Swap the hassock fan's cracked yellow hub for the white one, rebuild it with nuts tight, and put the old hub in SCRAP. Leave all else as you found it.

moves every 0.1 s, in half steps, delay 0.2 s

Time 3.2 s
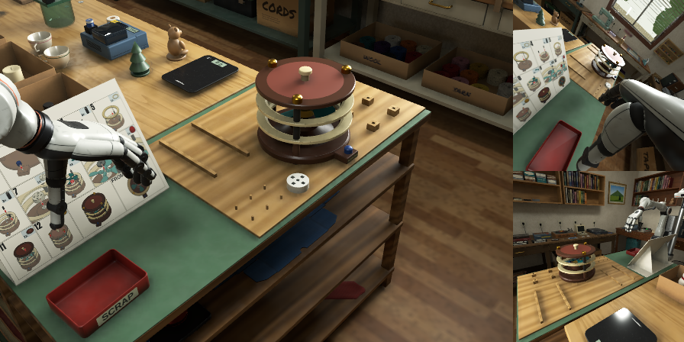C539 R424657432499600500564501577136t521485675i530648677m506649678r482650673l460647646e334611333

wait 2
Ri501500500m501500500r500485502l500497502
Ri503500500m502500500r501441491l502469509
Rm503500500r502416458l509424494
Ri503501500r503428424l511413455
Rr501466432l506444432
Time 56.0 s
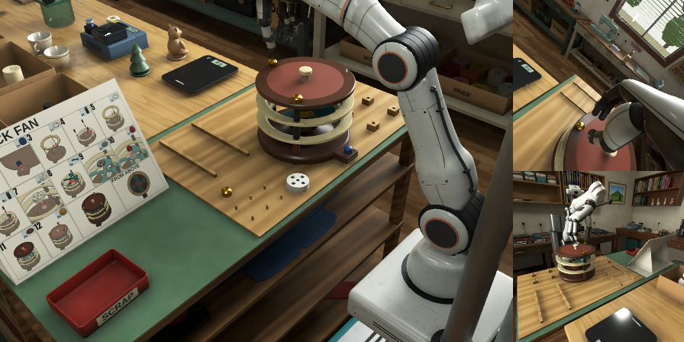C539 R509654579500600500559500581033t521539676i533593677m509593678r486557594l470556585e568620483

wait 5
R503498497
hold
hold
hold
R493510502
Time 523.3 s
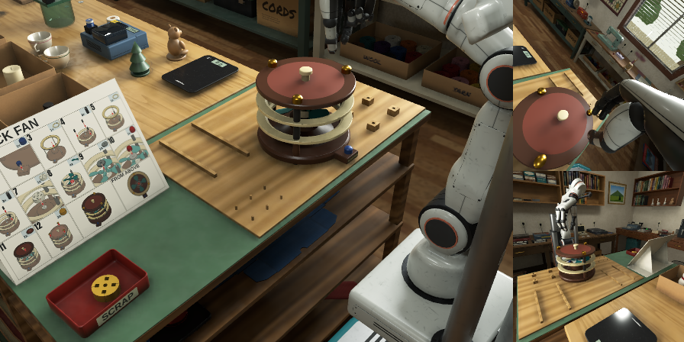C539 R544642550500600501541499591036t521538676i534595678m509595678r486557593l470555585e606610449

hold
hold
hold
hold
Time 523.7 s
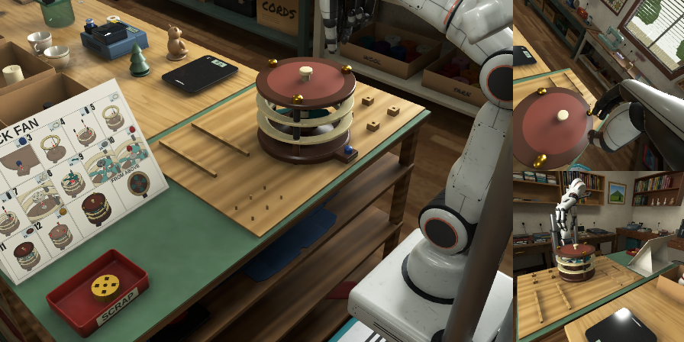C539 R544642550500600501541499591036t521538676i534595678m509595678r486557593l470555585e606610449

done
